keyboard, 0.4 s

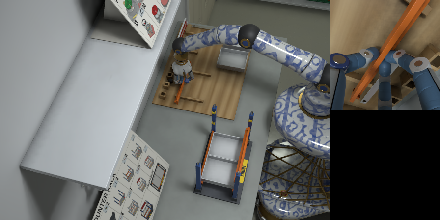R -43 1642 1225, -1 100 0, -96 -1 28, 8, tips 0 -18 147, 6 4 147, -9 5 146. Base. Camera 1684, -7 84 54, 100 8 0

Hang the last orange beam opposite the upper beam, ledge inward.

> x8 thumb 0 14 -7 index -16 -10 -12 middle 16 -10 -12
